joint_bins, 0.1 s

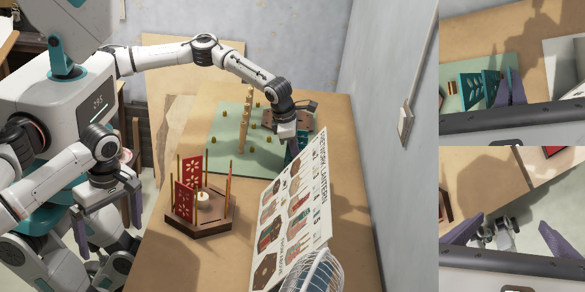R joints 99 74 -74 129 -72 107 -91, 319 -299 148, 0 0 -100, -50 -87 0, 128. L joints 100 26 -104 62 87 -73 44, 677 233 74, 33 10 -94, 12 -99 -6, 3. Torso joints 266. Base. Camera 735 -1008 948, -20 80 -56, 96 27 4

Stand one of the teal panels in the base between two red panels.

128 128 128 128 128 128 128 255 129 128 129 128 128 127 128 0 128 128 128 128
